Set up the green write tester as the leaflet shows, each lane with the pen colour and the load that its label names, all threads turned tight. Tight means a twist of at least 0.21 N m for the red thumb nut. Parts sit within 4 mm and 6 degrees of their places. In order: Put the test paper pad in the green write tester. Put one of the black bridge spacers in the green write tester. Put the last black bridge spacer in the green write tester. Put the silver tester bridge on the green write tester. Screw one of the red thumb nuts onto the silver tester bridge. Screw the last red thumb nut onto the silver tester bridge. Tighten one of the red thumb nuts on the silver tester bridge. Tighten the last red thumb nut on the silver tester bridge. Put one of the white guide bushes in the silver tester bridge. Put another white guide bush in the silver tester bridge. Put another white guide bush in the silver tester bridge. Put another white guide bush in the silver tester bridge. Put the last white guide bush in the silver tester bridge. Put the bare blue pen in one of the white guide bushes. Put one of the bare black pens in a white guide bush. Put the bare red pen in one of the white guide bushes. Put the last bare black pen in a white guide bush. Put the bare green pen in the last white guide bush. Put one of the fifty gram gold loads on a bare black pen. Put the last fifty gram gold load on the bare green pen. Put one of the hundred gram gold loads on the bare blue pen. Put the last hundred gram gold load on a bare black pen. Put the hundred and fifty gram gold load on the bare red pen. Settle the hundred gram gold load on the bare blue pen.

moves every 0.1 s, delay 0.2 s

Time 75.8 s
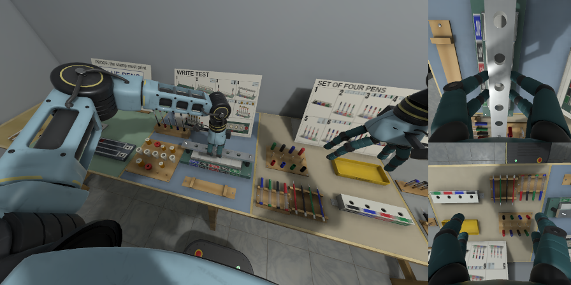C550 R596578304500600500403500525112t519434631i519566631m481566631r481434631e622527232 L503620339500600499524501597028t519522630i519478630m481477630r481522630e434540316 E515550

hold
L500501499
L500502499
L501502498
L501501497
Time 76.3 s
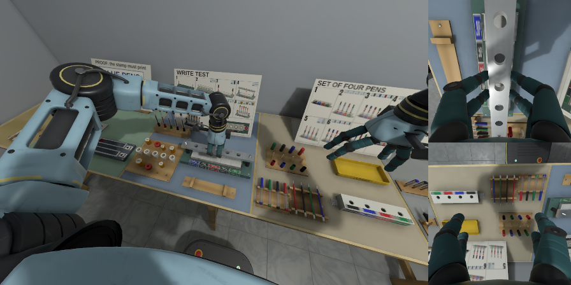C550 R595578304500600500403500525112t519434631i519566631m481566631r481434631e622527233 L503621340500600499524501597028t519522630i519478630m481478630r481522630e434541316 E515550

L500499496
L500500498
L499500499
L499501500
hold
L499502500
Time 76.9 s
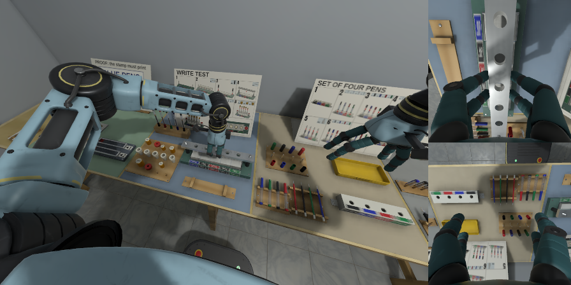C550 R595578304500600500403500525112t519434631i519566631m481566631r481434631e622527232 L502620339500600499524501597028t519522630i519478630m481478630r481522630e434540316 E515550

L499502499
L498500498
L498500497
hold
L497499498
hold
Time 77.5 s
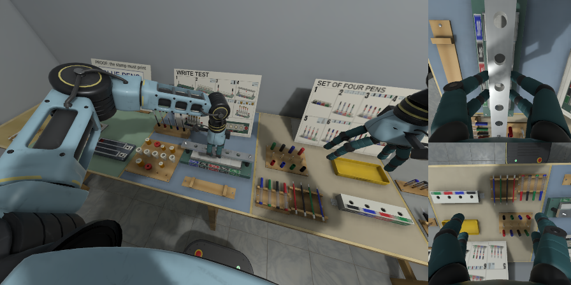C550 R595578304500600500403500525112t519434631i519566631m481566631r481434631e622527233 L502620339500600499524501597028t519522630i519478630m481478630r481522630e433540316 E515550

L496498498
hold
L498499499
L499500499
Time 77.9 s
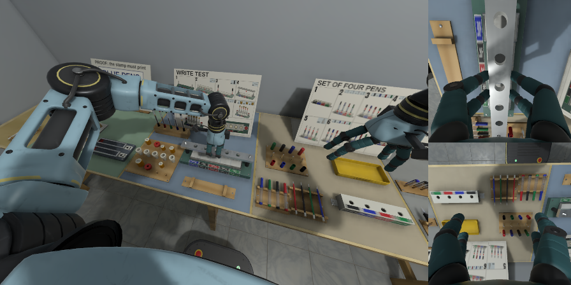C550 R595578304500600500403500525112t519434631i519566631m481566631r481434631e622527232 L502620339500600499524501597028t519522630i519478630m481478630r481522630e433540315 E515550

L499501499
L499502499
L499503499
L498503499
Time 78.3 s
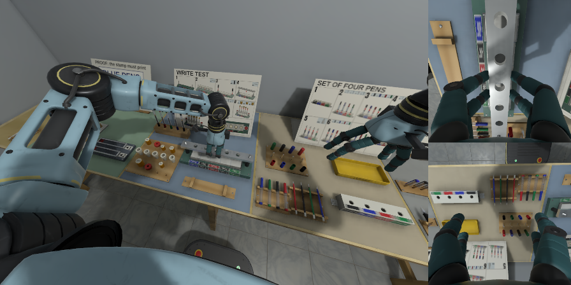C550 R595578304500600500403500525112t519434631i519566631m481566631r481434631e622527232 L502620339500600500524500597028t519522630i519478630m481478630r481522631e433540315 E515550

L497502500
L497501501
L498500501
hold
L497499502
L497499503
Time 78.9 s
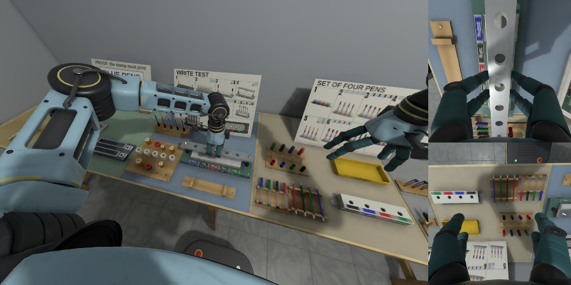C550 R595578304500600500403500525112t519434631i519566631m481566631r481434631e622527233 L502620340500600499524501597028t519522630i519478630m481478630r481522631e433541316 E515550

L498498503
L499498501
L499499500
L499500499
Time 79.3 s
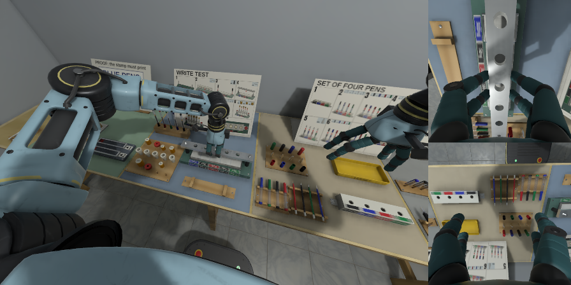C550 R595578304500600500403500525112t519434631i519566631m481566631r481434631e622527233 L502620340500600499524501597028t518522630i519478630m481478630r481522631e433541316 E515550

L499501500
L499502500
hold
hold
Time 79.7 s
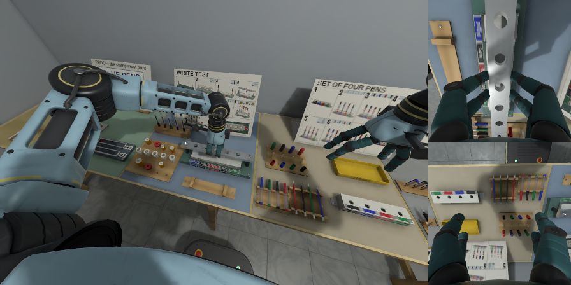C550 R595578304500600500403500525112t519434631i519566631m481566631r481434631e622527233 L502620340500600499524501597028t518522630i519478630m481478630r481522631e433541316 E515550

L500501501
L501500500
hold
L501499500
hold
L500499499
L501498499
L500498500
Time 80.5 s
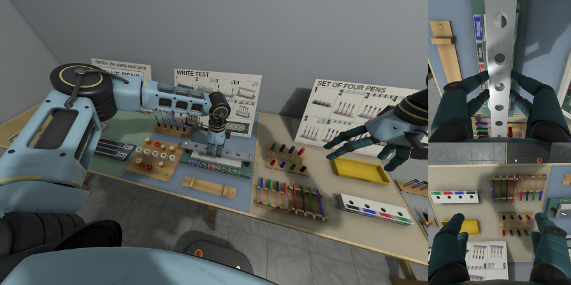C550 R596578304500600500403500525112t519434631i519566631m481566631r481434631e622527233 L502620340500600499524501597028t519522630i519478630m481478630r481522631e434541316 E515550

L500499500
L499500500
L499501500
L499502500
hold
L499502499
L499501499
L498500500
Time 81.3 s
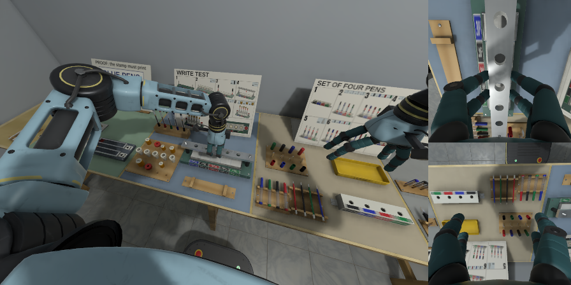C550 R595578304500600500403500525112t519434631i519566631m481566631r481434631e622527233 L502621340500600500524500597028t519522630i519478630m481478630r481522631e434541316 E515550

hold
L499499499
L499498498
L498499499
L498498499
hold
L499499499
